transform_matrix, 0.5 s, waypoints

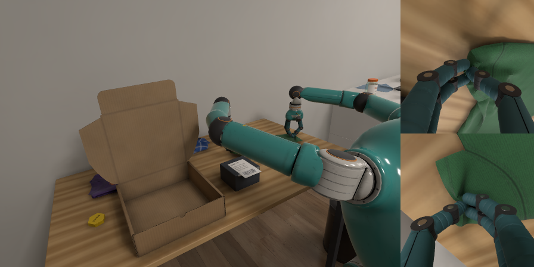R 613 -253 819, 0 1 -100, 54 84 1, 0, tips 0 -8 145, 12 2 146, -12 4 146. L 641 138 848, -1 -21 -98, 40 -90 18, 0, tips 0 7 146, 12 -4 148, -12 -3 146. Base. Camera -165 726 1362, 82 -42 -39, -49 -87 -9
right matrix: -0.844 0.537 0.004 0.613 0.537 0.844 0.009 -0.253 0.002 0.009 -1.000 0.819; gripper: 0.000; thumb: 0.000 -0.008 0.145; index: 0.012 0.002 0.146; middle: -0.012 0.004 0.146
left matrix: 0.916 0.401 -0.014 0.641 0.390 -0.897 -0.207 0.138 -0.095 0.184 -0.978 0.848; gripper: 0.000; thumb: 0.000 0.007 0.146; index: 0.012 -0.004 0.148; middle: -0.012 -0.003 0.146
base: 0.000 0.000 0.000

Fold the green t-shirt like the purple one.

right matrix: -0.844 0.537 0.004 0.613 0.537 0.844 0.009 -0.253 0.002 0.009 -1.000 0.818; thumb: 0.000 0.019 0.129; index: 0.012 -0.020 0.134; middle: -0.012 -0.017 0.135
left matrix: 0.916 0.400 -0.013 0.643 0.389 -0.898 -0.206 0.138 -0.094 0.184 -0.978 0.846; thumb: 0.000 -0.023 0.127; index: 0.012 0.021 0.133; middle: -0.012 0.018 0.134
